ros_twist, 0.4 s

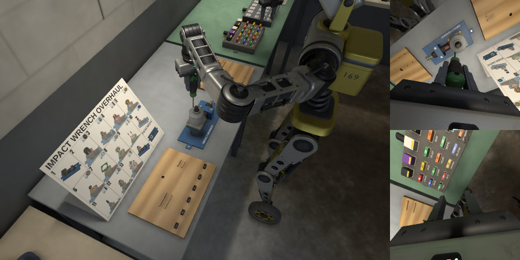R 329 -430 190, 0 0 -100, -77 -64 0, 46. L 438 265 245, -2 1 -100, 68 73 -1, 32. Base. Camera 126 927 911, 26 -56 -79, -91 -42 0

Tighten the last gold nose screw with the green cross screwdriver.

right_twist: {linear: {x: 0.000, y: 0.000, z: 0.000}, angular: {x: 0.00, y: 0.00, z: 0.00}}
right_gripper: {position: 0.046}
left_twist: {linear: {x: 0.000, y: -0.001, z: 0.000}, angular: {x: 0.00, y: 0.00, z: 2.15}}
left_gripper: {position: 0.000}
cmd_vel: {linear: {x: 0.000, y: 0.000}, angular: {z: 0.000}}
